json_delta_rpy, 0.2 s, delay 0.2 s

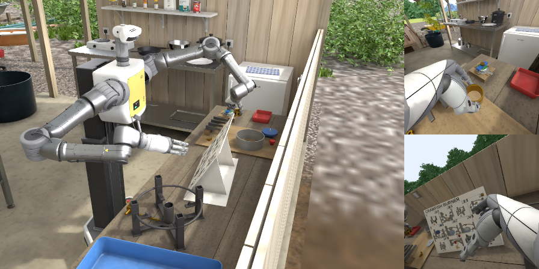R 431 -357 251, 20 84 -50, 97 -23 0, 104, tips 9 -10 133, 25 112 135, 7 113 135, -11 113 131. L 624 330 154, 31 39 -87, 79 -62 1, 29, tips 13 -18 134, 17 -78 135, 7 -47 71, -11 -45 63. Base. Camera 813 -1568 933, -19 87 -45, 97 22 3

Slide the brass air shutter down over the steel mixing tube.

{"left": {"position": {"x": -34.1, "y": 3.7, "z": 5.6}, "grip": 0.14, "middle": {"middle_x": 0.0, "middle_y": -1.0, "middle_z": 0.1}, "ring": {"ring_x": 0.0, "ring_y": -0.8, "ring_z": -0.9}}}
